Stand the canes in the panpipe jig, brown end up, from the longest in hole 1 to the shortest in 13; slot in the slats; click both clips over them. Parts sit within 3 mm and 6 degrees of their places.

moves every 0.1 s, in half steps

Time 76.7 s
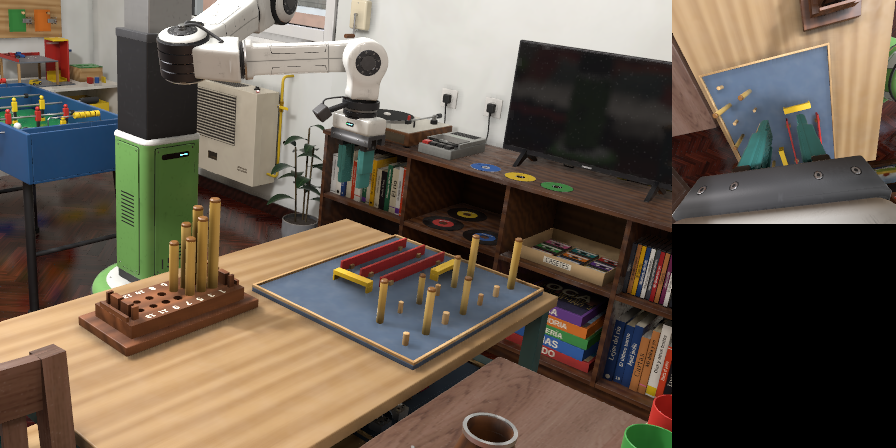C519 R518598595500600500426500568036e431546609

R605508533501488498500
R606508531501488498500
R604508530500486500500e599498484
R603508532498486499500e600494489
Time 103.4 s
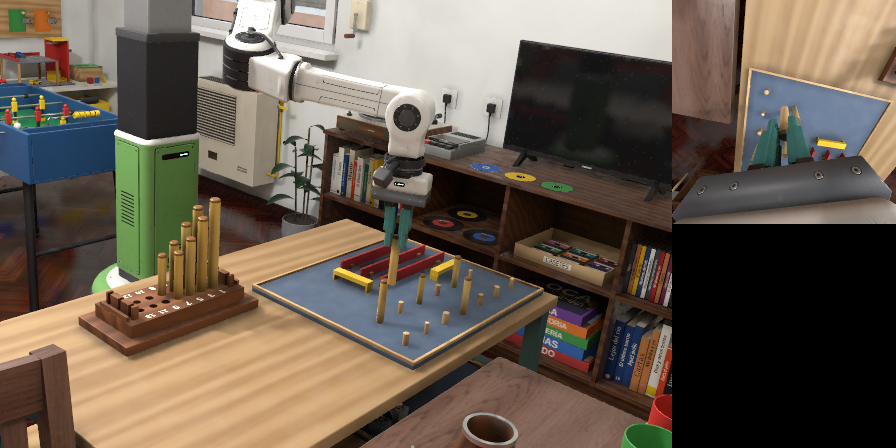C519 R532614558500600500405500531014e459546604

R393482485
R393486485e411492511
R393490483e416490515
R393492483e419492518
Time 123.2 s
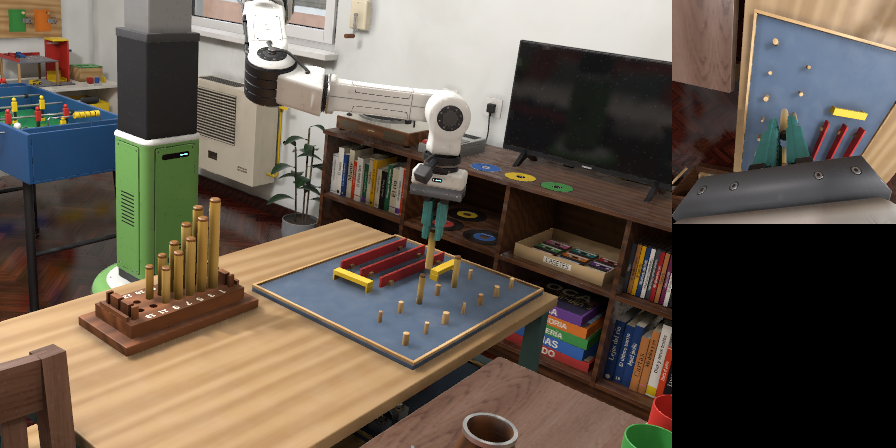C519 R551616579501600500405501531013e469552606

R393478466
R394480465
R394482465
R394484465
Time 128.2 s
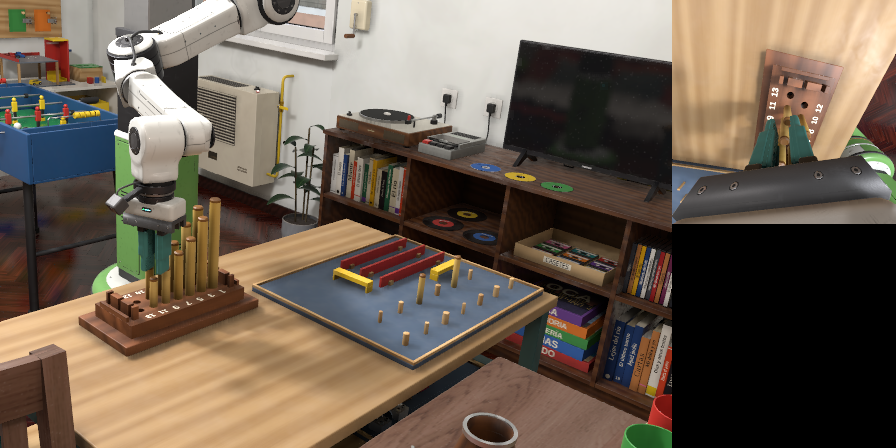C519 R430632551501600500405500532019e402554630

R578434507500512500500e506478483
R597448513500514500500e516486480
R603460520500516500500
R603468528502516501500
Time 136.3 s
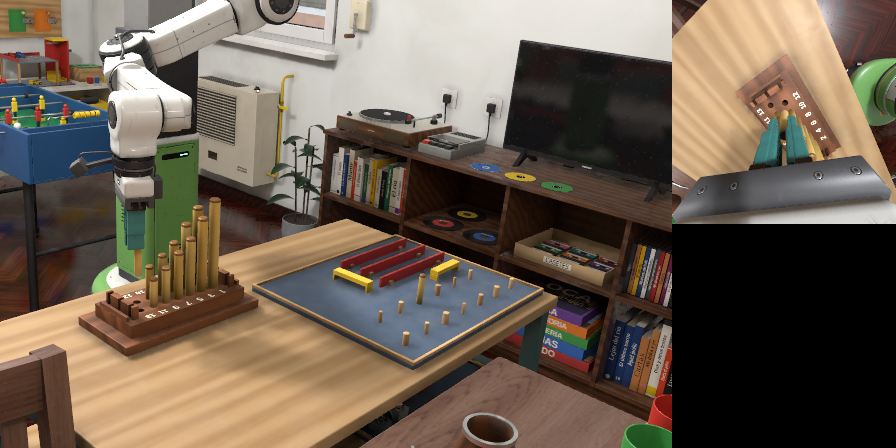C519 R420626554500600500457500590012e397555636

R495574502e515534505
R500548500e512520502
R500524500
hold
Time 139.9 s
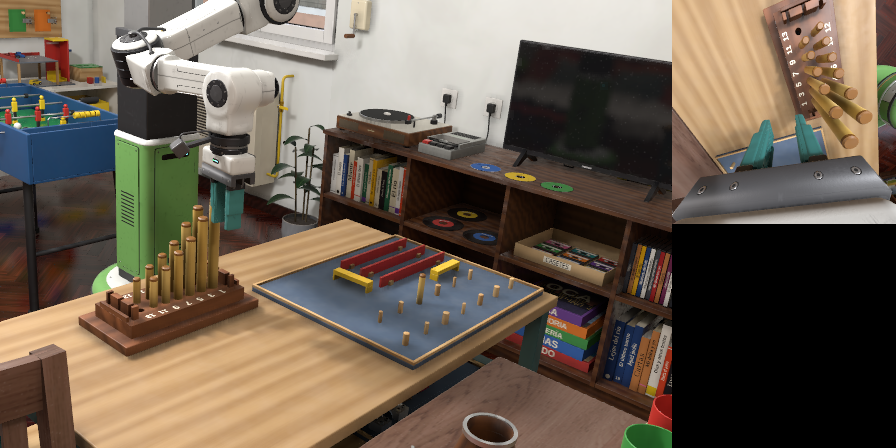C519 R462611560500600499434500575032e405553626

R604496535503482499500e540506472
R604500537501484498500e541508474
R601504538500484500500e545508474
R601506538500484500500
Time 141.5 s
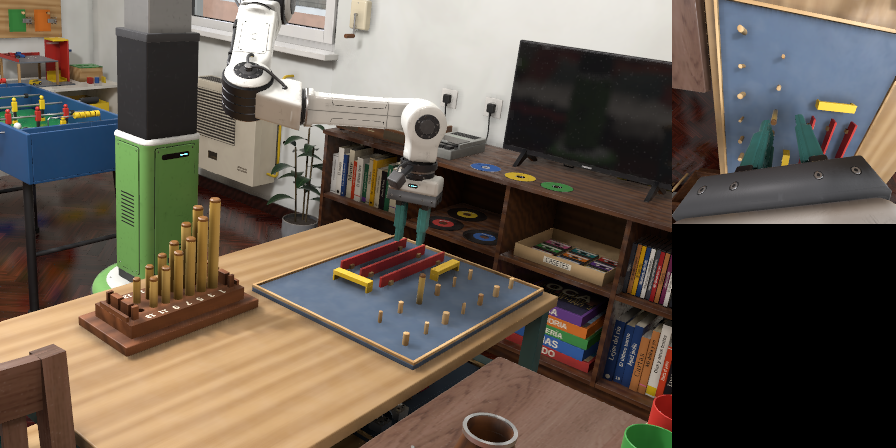C519 R547625592500600500406500535032e461561609

R562566524500488500500
R537570515
R514556507
R502536501
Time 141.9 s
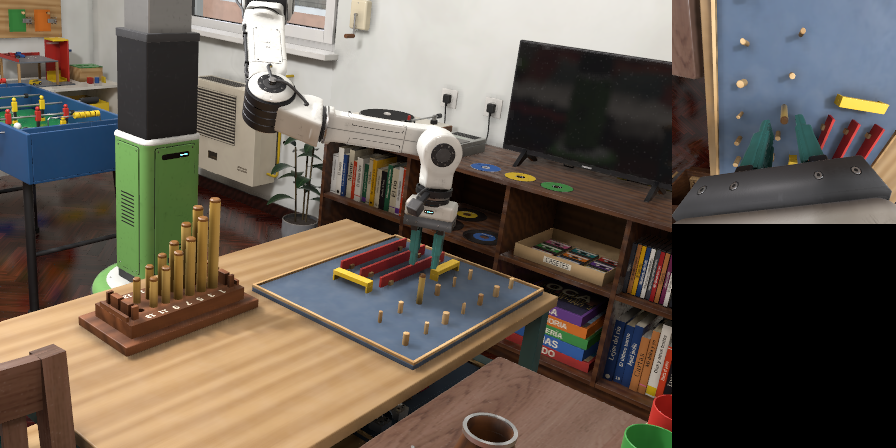C519 R554638595500600500405500531032e471566613

hold
hold
hold
R499516502500498500500
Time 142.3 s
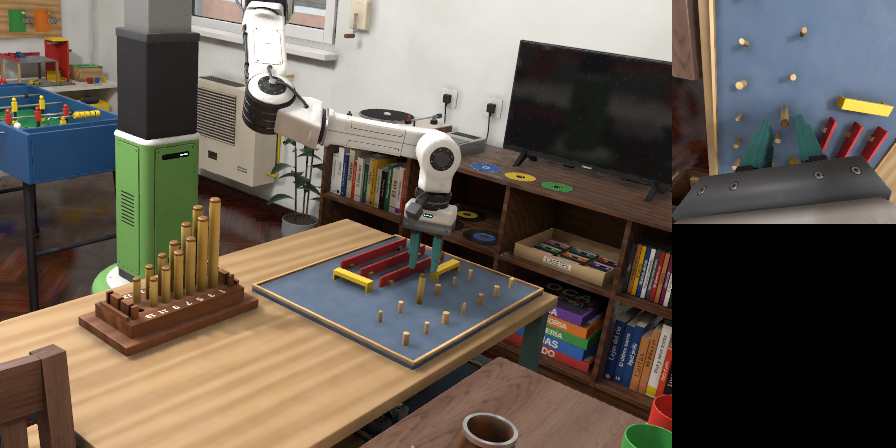C519 R554639594500600500405500532032e471567613

R499534502500498500468
R499538502
R500530500e505506504
R500518500
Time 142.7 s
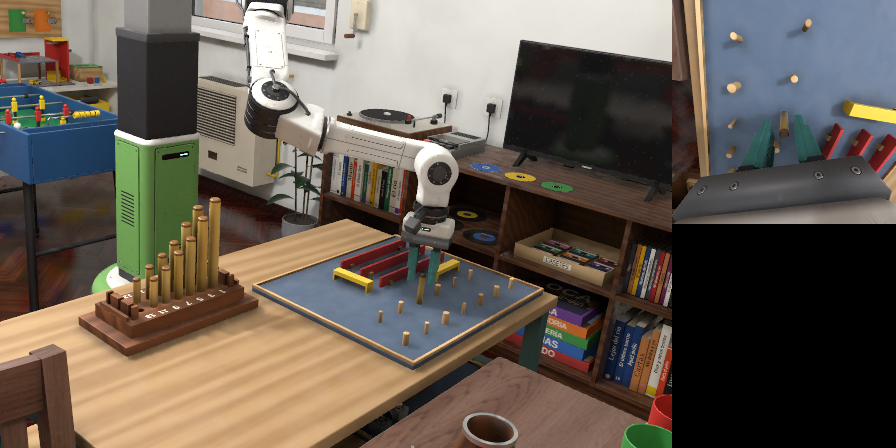C519 R554646595500600500405500531030e472569615

R500506500
hold
hold
hold
hold
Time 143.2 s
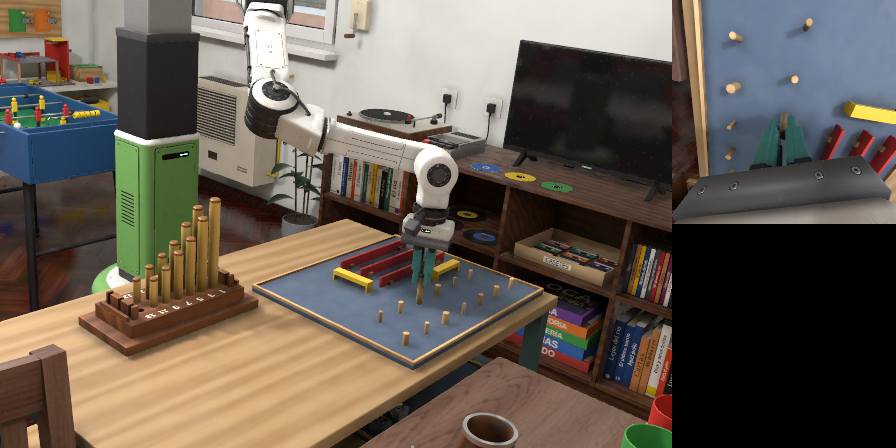C519 R554647595500600500405500531012e473569615

R500480500
R500456500
R495428496
R486414493
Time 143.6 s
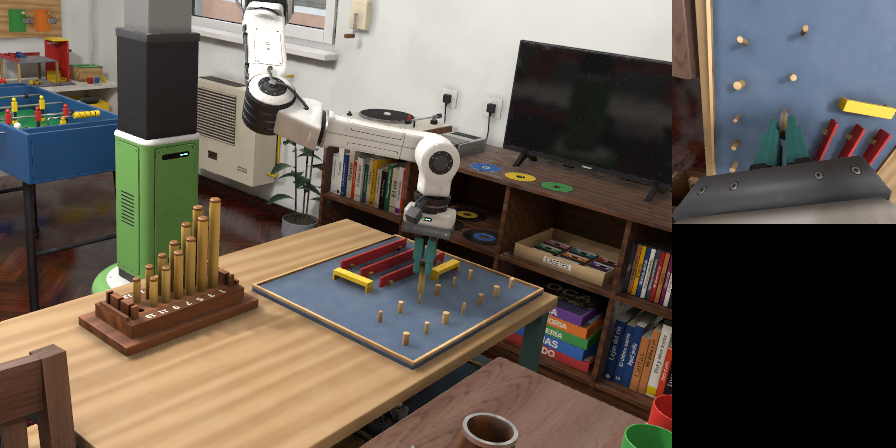C519 R554639594500600500405500531012e471566613

R460420482
R434436470e435468481
R412458460e419474488
R403474455
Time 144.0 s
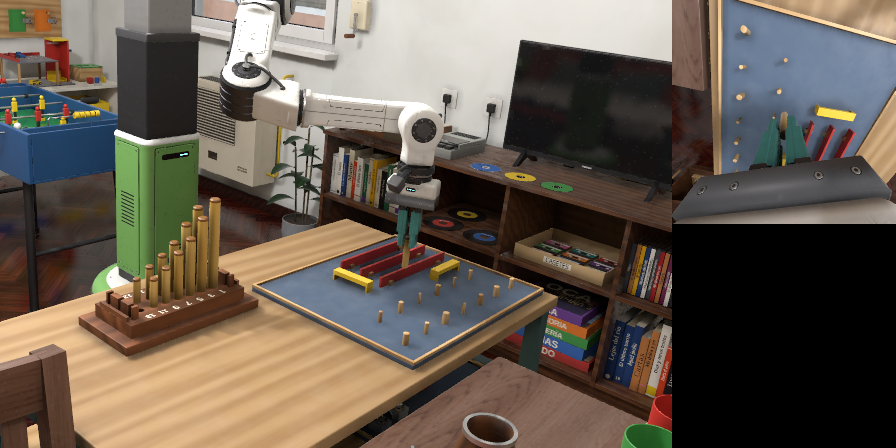C519 R544625590500600499405501531012e458560609

R400482452
R400482452
R400484452
R400484452e426480510
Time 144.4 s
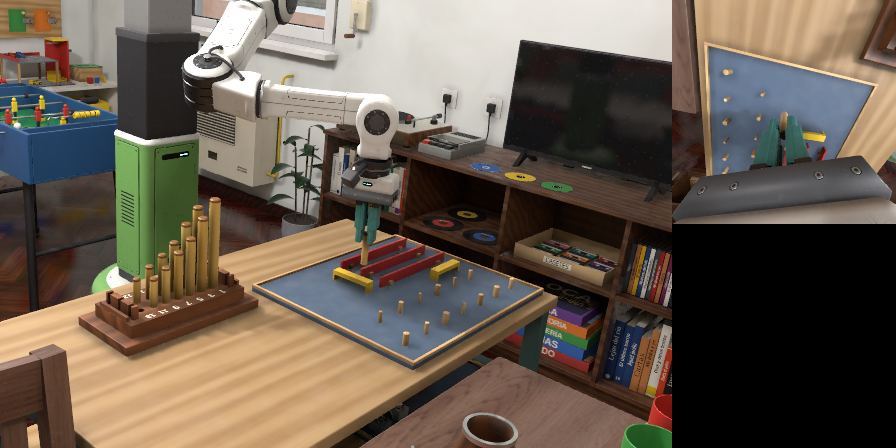C519 R523622580500600500405500531012e440558611

R399484449e430478511
R399484449e435482515
R401486450e441484517
R401486450e446480515
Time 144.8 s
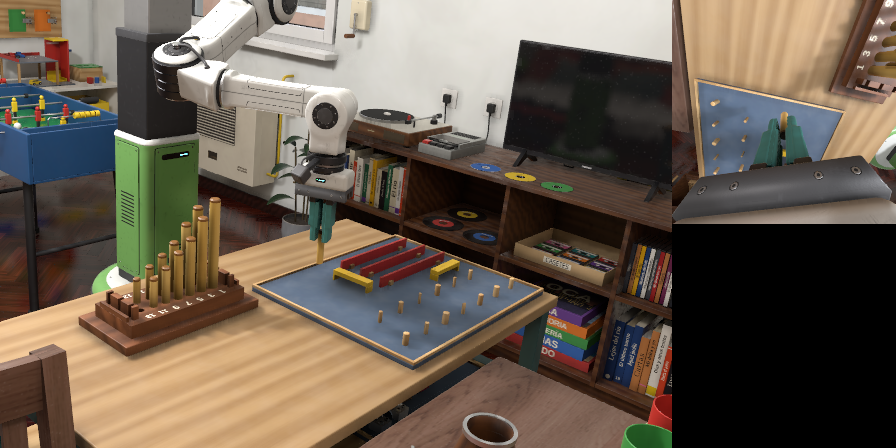C519 R502618569500600500405500531012e426554614

R402488448e452480515
R402488448e457480514
R402488448e461480514
R402490448e466482513
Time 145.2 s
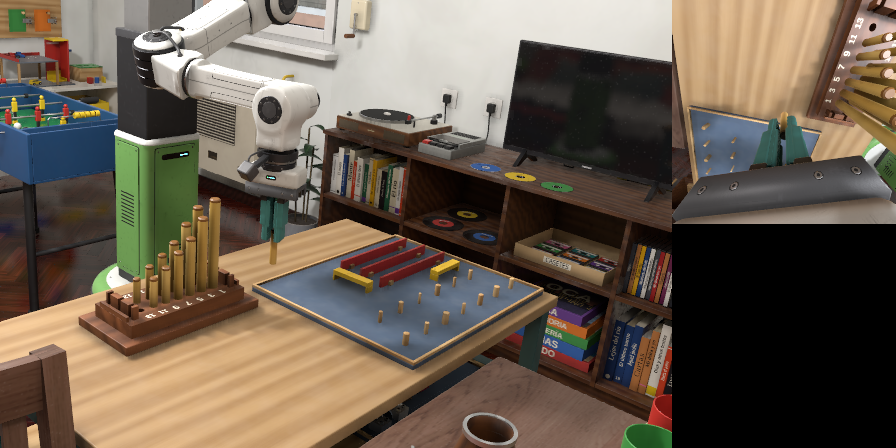C519 R478616557500600500405500531012e417550617

R402492448e473482512
R401492450e478484509
R398496453e480486510
R396504457e482490509
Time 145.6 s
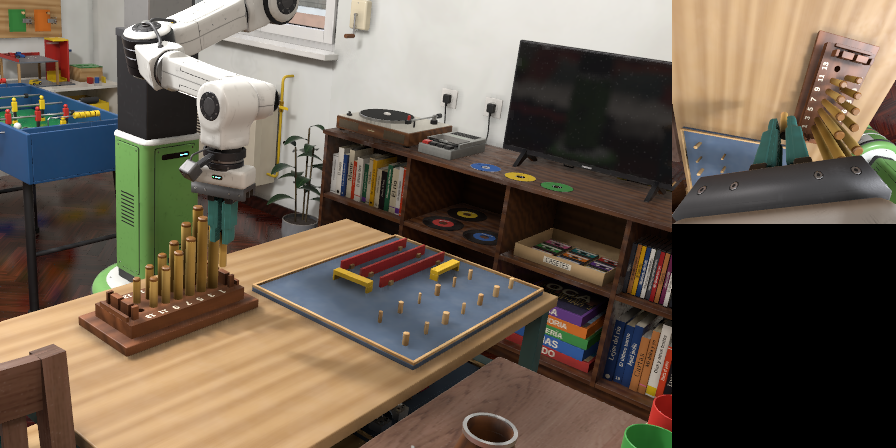C519 R457615546500600500405500531012e412546619

R396512465
R395522478
R399538496
R411556511
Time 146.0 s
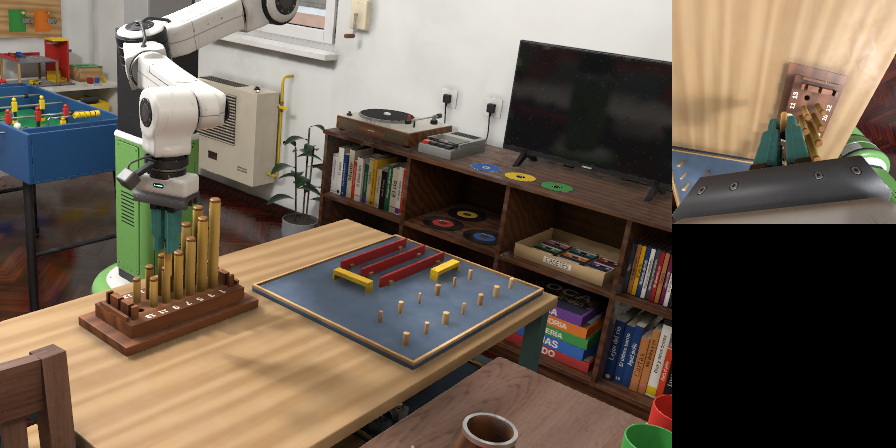C519 R435619542500600500405500531012e408547622

R434568523
R456570527e484532528
R478560520e494524517
R493544508
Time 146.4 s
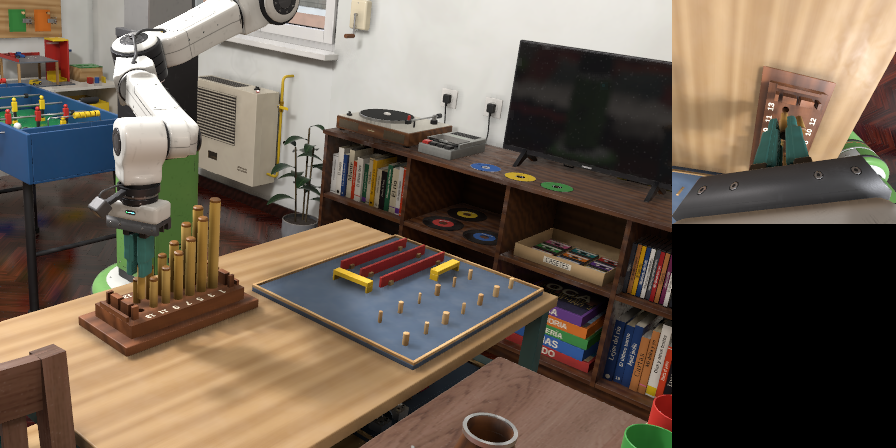C519 R425633546500600500405500531012e405554627

R499522502
R500506500
hold
hold
R502502501
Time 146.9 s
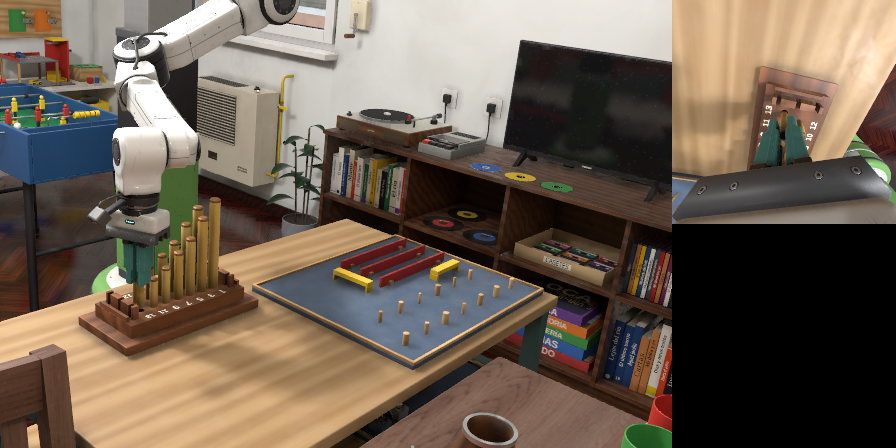C519 R424636546500600500405500531012e406555627

R502506501
R500510500
R500512500
R500518500
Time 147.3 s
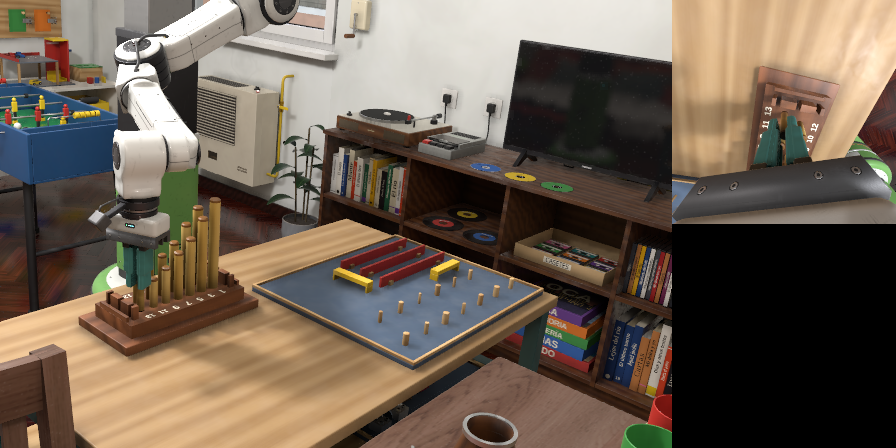C519 R425638546500600500405500531012e406556627

R500524500
R500528500
R502526501499500502500
R500516500
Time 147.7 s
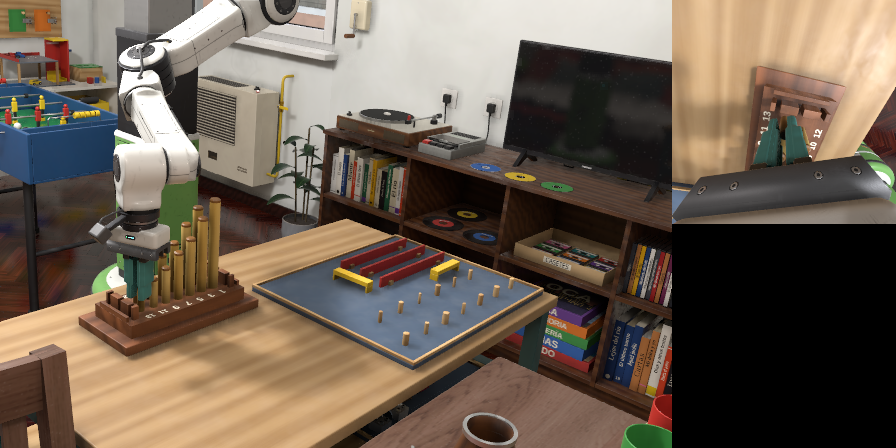C519 R425644546500600500405500531012e409559627

hold
hold
R500502500500500500510
R500502500501500498506
hold
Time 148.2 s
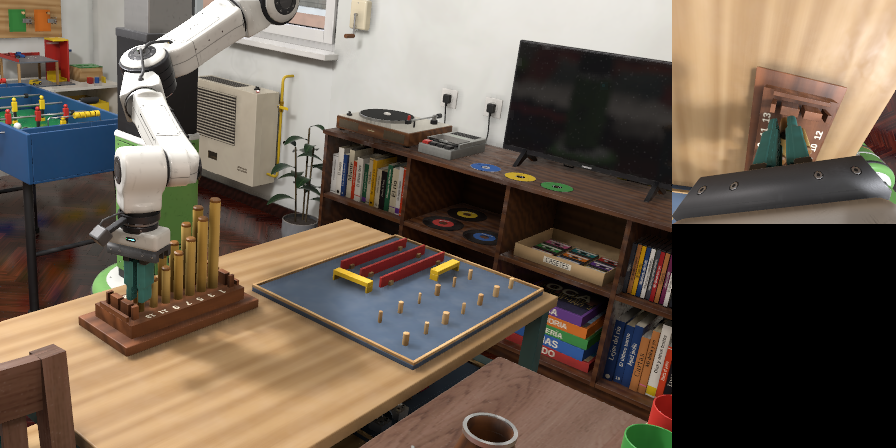C519 R425644546499600500405500531012e409559627

hold
hold
hold
R499492502
R499472502
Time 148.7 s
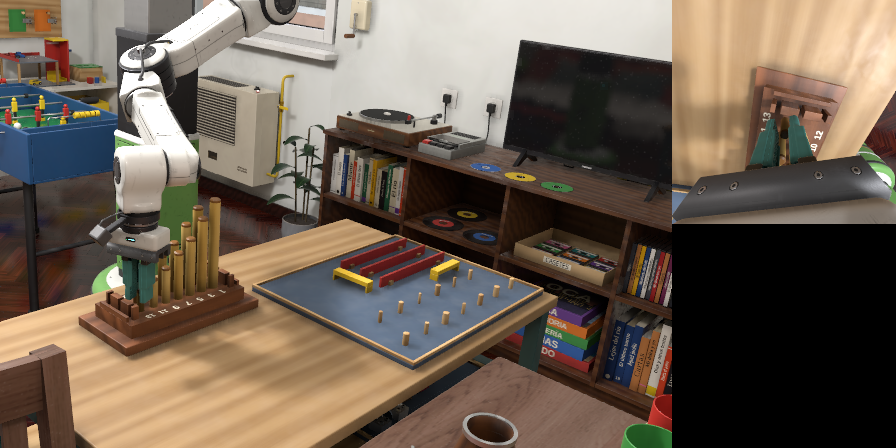C519 R425644546500600500405500531018e409559627

R508446501500502500508
R520426503e476464502
R544422507500504500500e479464499
R569430516500508500500e488472498
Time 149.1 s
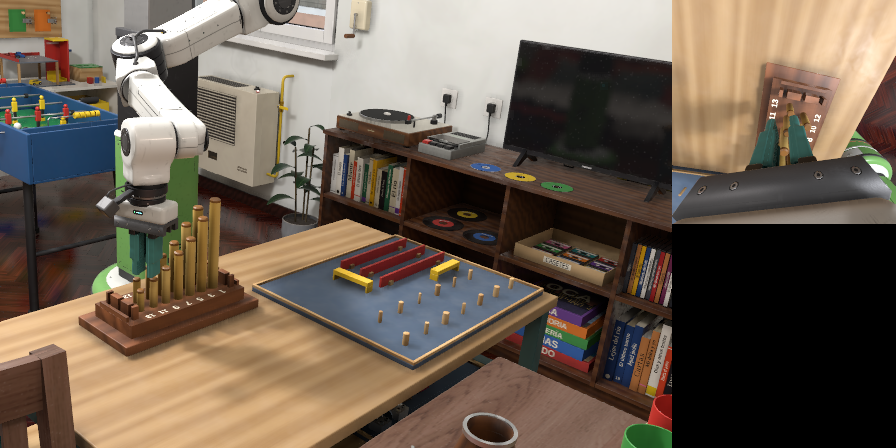C519 R429630547500600500405500532021e404553627

R588446527500510500500e498488495
R594458533500510500500e502494494
R596470540501510498500e506502494
R597478545501508498500e511506493
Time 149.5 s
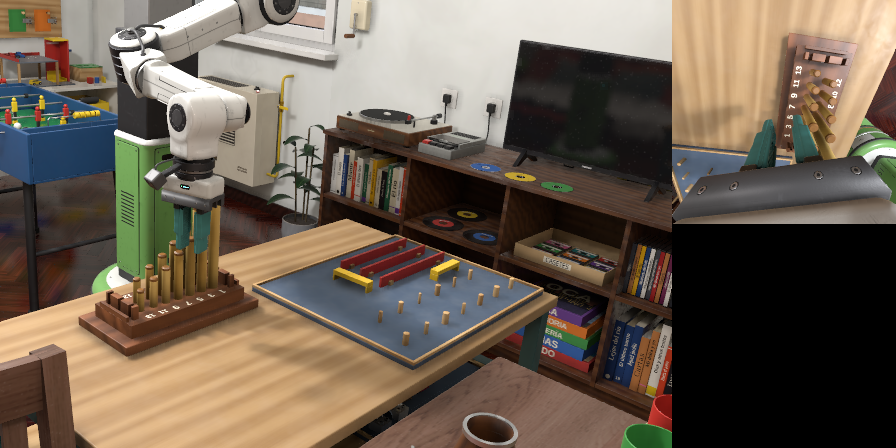C519 R449621554500600499408500539026e404551627

R596488551502508501500e515512495
R595496555502510501500e520516490
R595502555500510500500
R594506559501508498500
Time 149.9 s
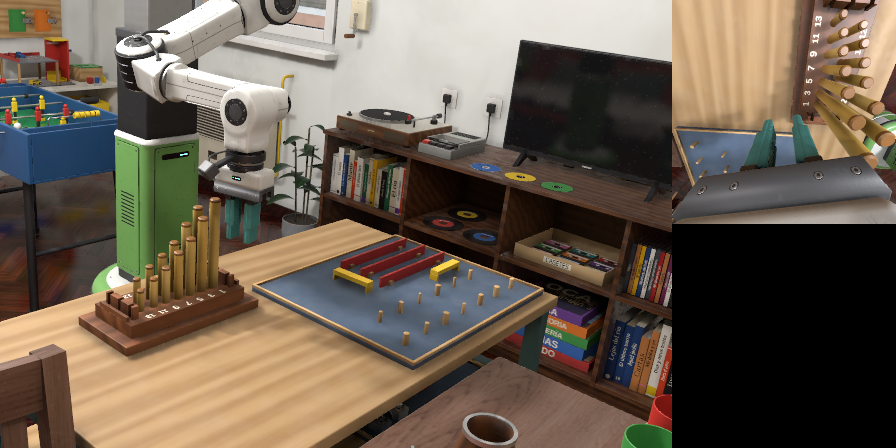C519 R469619565499600499411500546026e408555625

R593510561501508498500
R591512560500508500500
R591516562502510501500
R589518561502510501500e545526486
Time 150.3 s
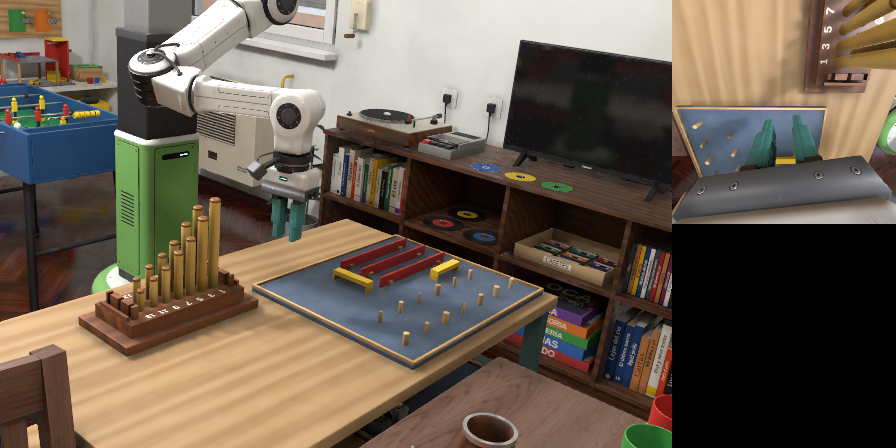C519 R486621576500600499414500550026e416561623

R589520561500508500500e546526489
R588522563501508498500e550530490
R585524564501508498500
R584528564500508500500
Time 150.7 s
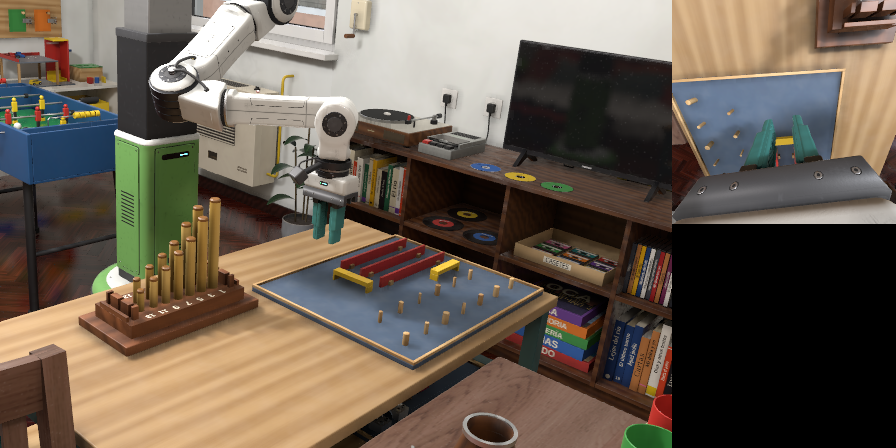C519 R507627591500600500418500557026e426567621

R585528564500508500500
R585530564500510500500
R582532563500510500500
R581536565500508500500
